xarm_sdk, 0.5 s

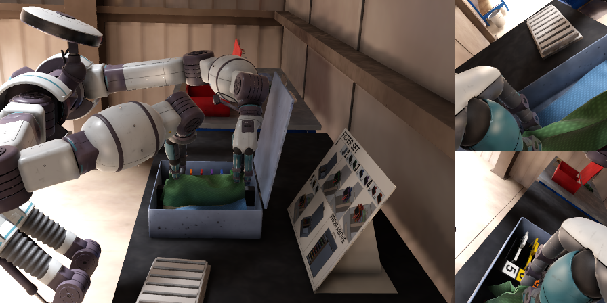R 510 -307 986, -1 8 -100, -1 100 8, 0, tips 22 54 150, 31 71 154, 6 67 152. L 693 -310 984, -1 9 -100, 2 100 9, 0, tips 23 -52 151, 32 -69 154, 6 -64 152. Base. Camera 593 -1654 1535, 4 94 -34, 100 -3 3
right.set_servo_cartesian([509.9, -307.0, 986.4, 175.4, -0.6, -179.6])
right.set_gripper_position(0)
right.move_thumb(21.9, 54.1, 150.3)
right.move_index(30.6, 70.7, 153.7)
right.move_middle(5.8, 67.4, 151.9)
left.set_servo_cartesian([692.7, -310.3, 983.7, 174.6, -0.8, 179.2])
left.set_gripper_position(0)
left.move_thumb(23.0, -52.1, 151.2)
left.move_index(32.4, -68.8, 154.5)
left.move_middle(6.0, -64.1, 152.3)
base.move(0.0, 0.0, 0.0)

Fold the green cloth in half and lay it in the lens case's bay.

right.set_servo_cartesian([510.0, -330.0, 970.7, 172.5, -0.8, -179.5])
right.move_thumb(24.8, 76.2, 140.3)
right.move_index(29.3, 52.0, 145.8)
right.move_middle(6.2, 62.0, 149.2)
left.set_servo_cartesian([691.8, -333.3, 967.1, 172.0, -0.5, 179.2])
left.move_thumb(24.8, -78.2, 139.1)
left.move_index(28.9, -48.6, 145.1)
left.move_middle(6.1, -59.0, 149.6)
base.move(0.1, 0.0, 0.0)
